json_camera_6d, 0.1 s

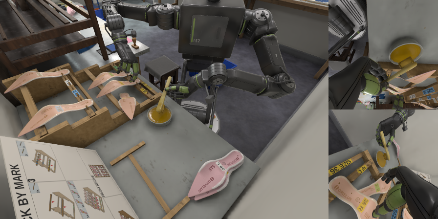R -174 -157 751, -29 83 47, 78 49 -39, 77, tips 10 -7 124, 21 86 125, 4 85 125, -10 40 66, -22 39 60. L 16 -82 719, -99 -4 14, -11 -44 -89, 4, tips 14 -38 124, 21 -55 122, 4 -59 125, -12 -55 120, -28 -65 110. Base. Camera 1387, -1 -67 -75
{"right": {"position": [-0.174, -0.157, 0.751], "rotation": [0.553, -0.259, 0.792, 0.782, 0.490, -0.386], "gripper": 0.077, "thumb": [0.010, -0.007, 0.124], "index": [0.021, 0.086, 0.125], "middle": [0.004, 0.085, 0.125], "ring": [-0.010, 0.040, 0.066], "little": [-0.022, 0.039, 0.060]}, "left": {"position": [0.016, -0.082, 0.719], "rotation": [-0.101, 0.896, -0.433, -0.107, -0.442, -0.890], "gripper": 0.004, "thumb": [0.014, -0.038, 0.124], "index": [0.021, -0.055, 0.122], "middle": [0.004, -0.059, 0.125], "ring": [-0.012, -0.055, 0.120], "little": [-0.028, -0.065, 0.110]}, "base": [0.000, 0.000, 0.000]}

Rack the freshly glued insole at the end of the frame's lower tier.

{"right": {"position": [-0.173, -0.155, 0.750], "rotation": [0.541, -0.267, 0.797, 0.792, 0.479, -0.377], "gripper": 0.077, "thumb": [0.010, -0.007, 0.124], "index": [0.021, 0.086, 0.125], "middle": [0.004, 0.085, 0.125], "ring": [-0.010, 0.040, 0.066], "little": [-0.021, 0.039, 0.060]}, "left": {"position": [0.016, -0.082, 0.719], "rotation": [-0.101, 0.896, -0.433, -0.107, -0.443, -0.890], "gripper": 0.000, "thumb": [0.016, -0.052, 0.119], "index": [0.021, -0.047, 0.119], "middle": [0.004, -0.059, 0.125], "ring": [-0.011, -0.053, 0.119], "little": [-0.028, -0.065, 0.110]}, "base": [0.000, 0.000, 0.000]}
